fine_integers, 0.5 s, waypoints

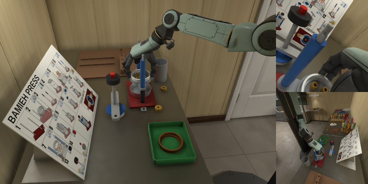R 592 -235 895, 1 0 -100, 100 6 1, 80, tips 17 7 148, 32 106 150, 9 106 150, -13 52 67. Camera 484 564 1408, 12 -79 -61, -99 -14 -1
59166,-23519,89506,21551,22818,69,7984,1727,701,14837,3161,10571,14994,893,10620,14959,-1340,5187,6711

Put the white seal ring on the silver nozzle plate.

59137,-23536,89664,21638,22787,41,8897,1734,52,14834,3126,11207,14990,905,11266,14954,-1339,5092,6912
